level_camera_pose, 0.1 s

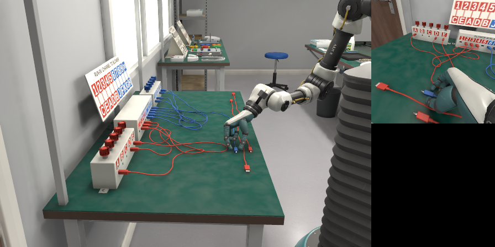R 170 493 1079, -3 85 -52, -100 0 6, 9, tips 15 29 124, 15 64 126, 6 43 74, -10 40 66, -21 39 60. Base. Camera 507, 0 35 94, 100 1 0
R543623520497585448400500506009t500500500i500500500m500500500r500500500l500500500 B500500500

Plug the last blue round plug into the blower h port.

R543623520497585448400500506001t500506500i501494500
